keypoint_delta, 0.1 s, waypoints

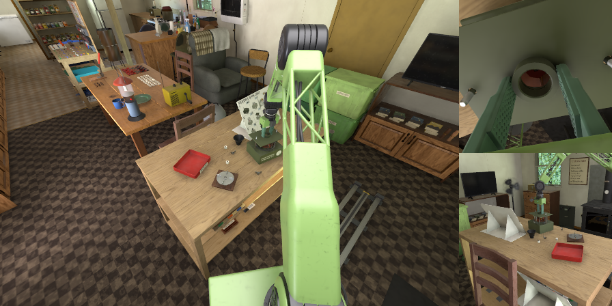R 238 731 950, 0 100 0, 88 0 47, 48. Base. Head -8 43. Camera 892, 0 68 73, 100 0 0

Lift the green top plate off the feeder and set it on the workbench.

R500471499509499506491499497 B500500500 E499500
